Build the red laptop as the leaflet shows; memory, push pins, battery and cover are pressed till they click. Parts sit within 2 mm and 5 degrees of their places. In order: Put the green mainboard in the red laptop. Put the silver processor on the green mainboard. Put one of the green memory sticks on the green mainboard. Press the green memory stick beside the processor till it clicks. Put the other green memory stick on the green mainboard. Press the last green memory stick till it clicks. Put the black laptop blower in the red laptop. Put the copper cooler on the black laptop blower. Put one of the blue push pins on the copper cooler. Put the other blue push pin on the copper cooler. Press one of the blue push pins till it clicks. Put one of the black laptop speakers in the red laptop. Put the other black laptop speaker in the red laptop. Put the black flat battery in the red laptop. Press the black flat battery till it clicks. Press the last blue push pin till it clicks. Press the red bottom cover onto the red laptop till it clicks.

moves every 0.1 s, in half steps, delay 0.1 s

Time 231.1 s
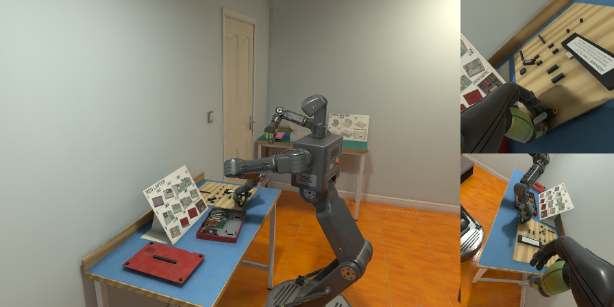C517 R572642787500600500433500426014t515533624i524562626m507562625r490540566l479539560e649613774 L517714697500600500596500472016t515469625i524439626m506439625r490460566l479461560e506636630

Lt500495498i500502499m500502499
Lt501488497i499503498m500503498r500500497l500500498
Lt502483495i499504498m500505497l500500497
Li499506498r500500497l501500497
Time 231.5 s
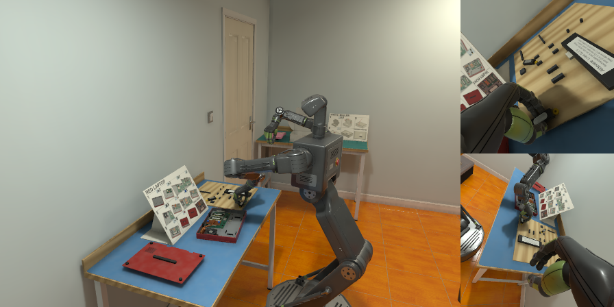C517 R572642788500600500433500426014t515533624i524562626m507562625r490540566l479539560e649613774 L517714697500600500596500472014t515468624i524439625m507439625r490460564l479461558e506636630

Lt501487496i499508498m499507497r500500497l501499497
Lr500500497
Ll500500498
Lr500500497l500500498
